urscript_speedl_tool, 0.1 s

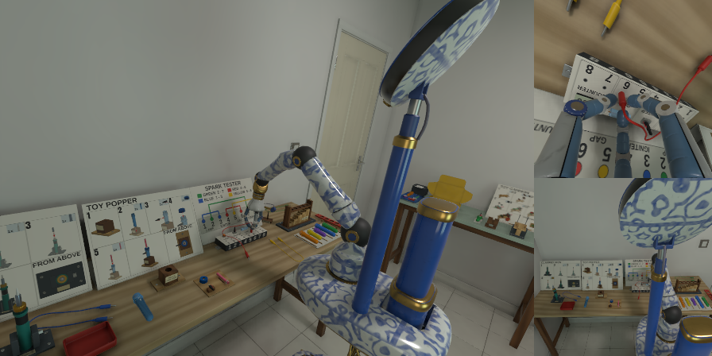R 4 639 1268, -8 99 -7, -74 -11 -67, 17, tips 0 -19 147, 14 8 146, -13 7 146. Base. Camera 711, 4 29 96, 99 -13 0

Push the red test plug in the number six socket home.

speedl(in_tool([-0.001, 0.005, -0.032, 0.00, 0.00, 0.00]), a=5)
rq_move(210)
set_thumb([0.000, 0.021, 0.000])
set_index([-0.026, -0.010, 0.008])
set_middle([0.018, -0.004, 0.007])
set_base([0.000, 0.000, 0.00])
